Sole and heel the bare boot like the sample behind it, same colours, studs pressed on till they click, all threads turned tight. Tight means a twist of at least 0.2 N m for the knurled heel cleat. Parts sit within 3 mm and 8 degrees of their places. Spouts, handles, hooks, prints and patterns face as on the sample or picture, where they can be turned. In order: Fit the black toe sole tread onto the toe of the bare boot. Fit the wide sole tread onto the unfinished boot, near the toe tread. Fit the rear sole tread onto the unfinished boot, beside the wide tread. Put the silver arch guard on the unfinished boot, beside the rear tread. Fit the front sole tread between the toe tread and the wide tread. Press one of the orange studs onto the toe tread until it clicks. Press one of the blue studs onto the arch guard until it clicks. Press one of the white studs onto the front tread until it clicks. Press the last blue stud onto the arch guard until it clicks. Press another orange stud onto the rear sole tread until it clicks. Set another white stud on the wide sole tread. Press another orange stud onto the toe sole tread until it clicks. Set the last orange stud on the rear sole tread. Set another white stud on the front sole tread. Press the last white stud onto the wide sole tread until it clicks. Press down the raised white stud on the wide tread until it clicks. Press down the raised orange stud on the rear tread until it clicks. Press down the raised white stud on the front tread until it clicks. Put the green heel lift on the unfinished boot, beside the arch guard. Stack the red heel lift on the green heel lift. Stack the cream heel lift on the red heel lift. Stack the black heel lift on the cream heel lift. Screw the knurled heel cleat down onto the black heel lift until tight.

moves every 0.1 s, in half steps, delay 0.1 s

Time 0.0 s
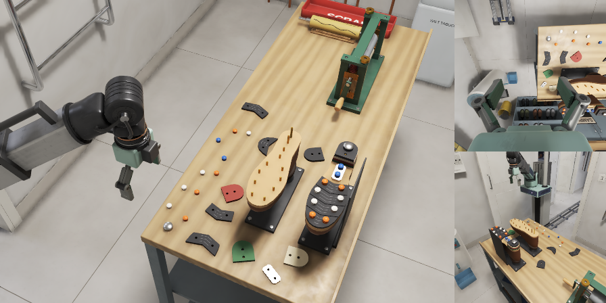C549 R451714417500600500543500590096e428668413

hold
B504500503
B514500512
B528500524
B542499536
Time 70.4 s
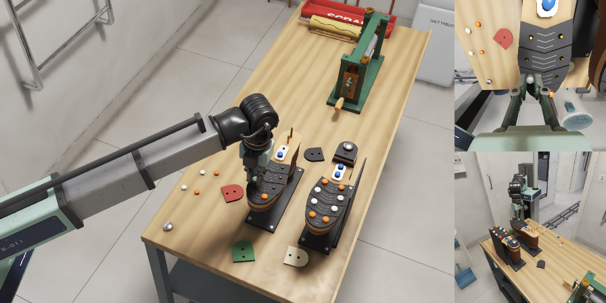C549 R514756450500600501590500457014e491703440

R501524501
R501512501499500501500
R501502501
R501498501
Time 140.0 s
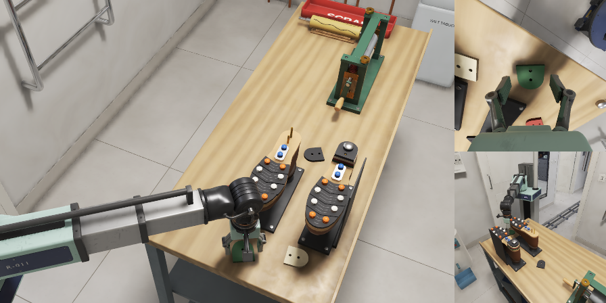C549 R506795421500600500400500490073e483737415

hold
R500500500
R500502500
R500518500501502499500
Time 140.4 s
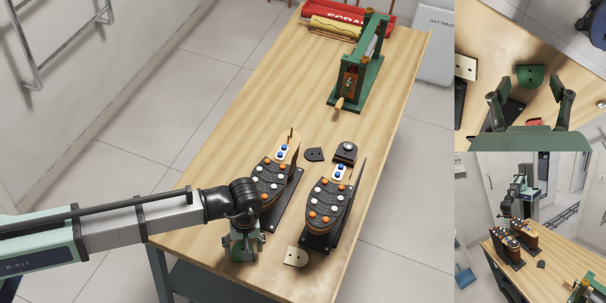C549 R506795421500600500400500490073e482737415

R500534500501504499500
R500540500
R500534500
hold
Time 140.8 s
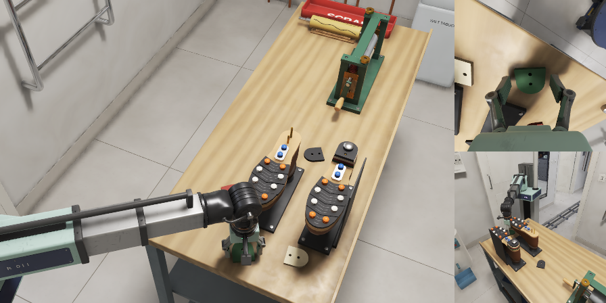C549 R506799421500600500400500492073e482740414

hold
hold
hold
R500500500500500500460
R500500500500500500460
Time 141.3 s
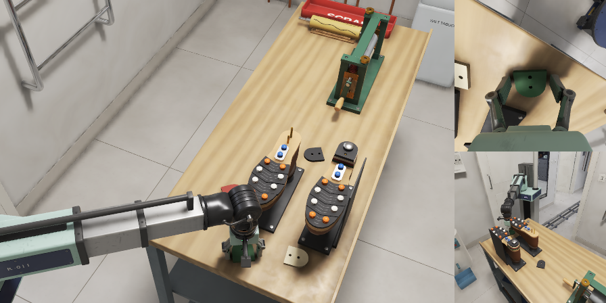C549 R506801421500600500400500492073e482742414

R500500500500500500460
R500500500500500500460
R500496500500500500490
R499474499500500500490
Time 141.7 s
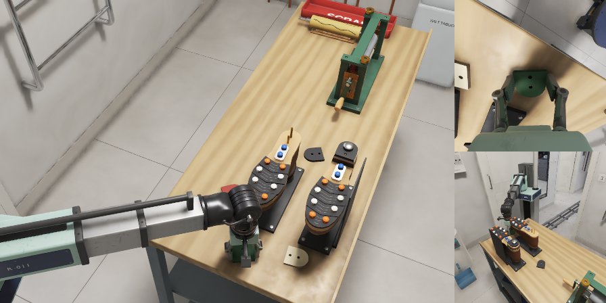C549 R506801421500600500400500492058e482742414

R494442497501502501490
R482402495504504502500
R469370493507508502500
R463346499508512500500
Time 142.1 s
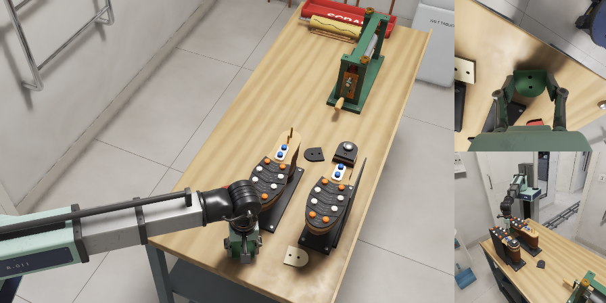C549 R505794421500600501400500493058e481736414

R464336509510516499500
R476338530508520500500
R493344554506522500500
R517362583503526500500
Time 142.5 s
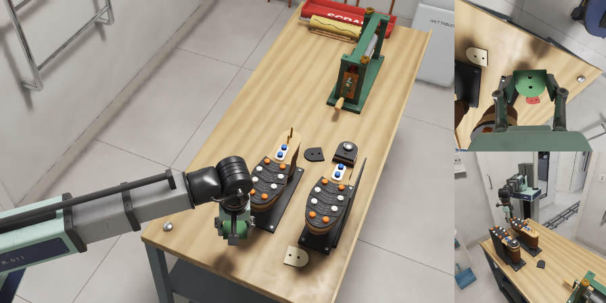C549 R500766423501600506400501502058e476710413

R539382606501528501500
R561410624499530501500
R577436636499528501500
R587460643496528501500
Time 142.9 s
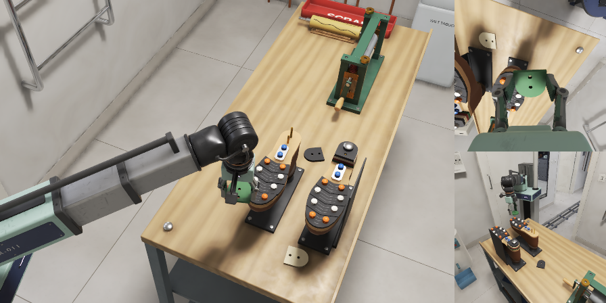C549 R504749436501600507401500516058e481697425

R594474645496526501500
R597488645496526501500
R598496643496524501500
R599504641496522501500
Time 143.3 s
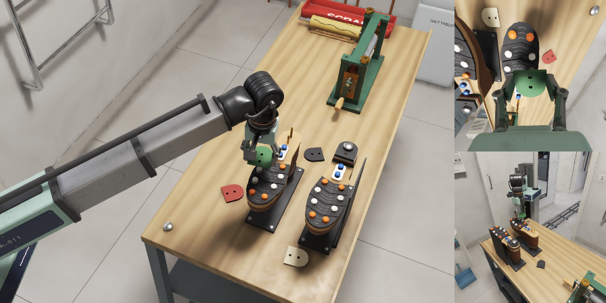C549 R521743462501600503405500532058e501692452

R596510635496522501500
R581518613496518501500
R561522586497514500500
R536520551
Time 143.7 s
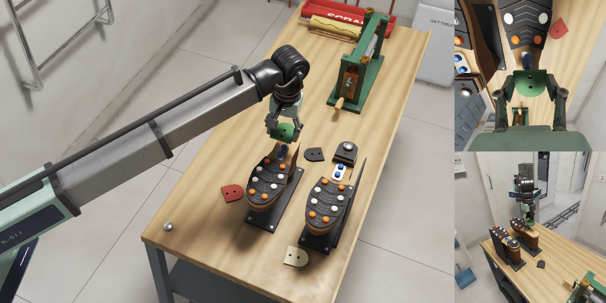C549 R534744481500600501409500542058e513692468

R518516525
hold
hold
hold
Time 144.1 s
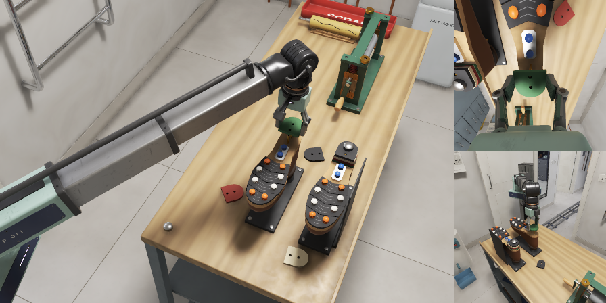C549 R539747487500600500411500545058e518695475

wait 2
R497502500
R496506498
R497510500
R499512499
